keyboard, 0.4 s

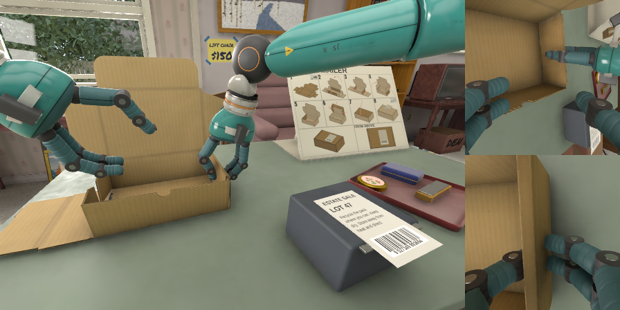R -29 208 384, -27 96 10, 91 22 35, 5, tips 0 -12 145, 12 9 145, -12 10 145. L -159 105 286, 60 66 45, 70 -71 10, 64, tips 0 41 146, 12 -40 147, -12 -40 147. Base. Camera 250, 0 39 92, 100 0 0

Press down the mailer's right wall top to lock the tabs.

R> x5 middle 0 1 0 L> d33 r2 w10 i4 e3 j2 x15 thumb 0 -8 0 index 0 6 0 middle 0 6 0
